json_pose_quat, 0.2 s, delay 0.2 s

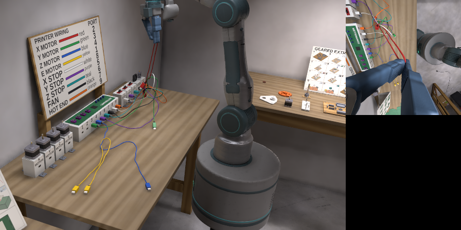R 436 -120 1296, -15 6 -99, -91 37 16, 0. Base. Camera -115 1342 1701, 26 -86 -43, -94 -33 7
{"arm": {"position": [0.436, -0.120, 1.296], "rotation": [0.046, 0.557, -0.827, -0.065], "gripper": 0.000}, "base": [0.000, 0.000, 0.000]}

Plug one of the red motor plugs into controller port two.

{"arm": {"position": [0.436, -0.120, 1.340]}}
